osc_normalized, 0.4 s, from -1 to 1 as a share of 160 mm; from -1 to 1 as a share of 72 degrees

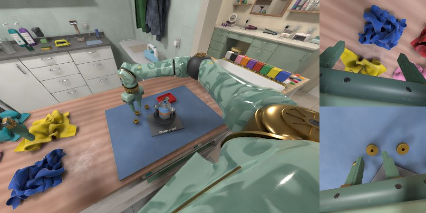R 538 -216 80, -1 -1 -100, 26 -97 0, 37. L 526 222 206, 0 0 -100, 0 100 0, 110. Base. Head -40 46. Camera 131 -51 519, 54 -44 -72, -64 -77 0

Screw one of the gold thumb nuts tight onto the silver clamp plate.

[0.010, 0.003, -0.077, -0.003, -0.002, 0.040, 0.32, 0.000, 0.000, 0.000, 0.000, 0.000, 0.000, -1.00, 0.000, 0.000, 0.000, 0.000, 0.000]
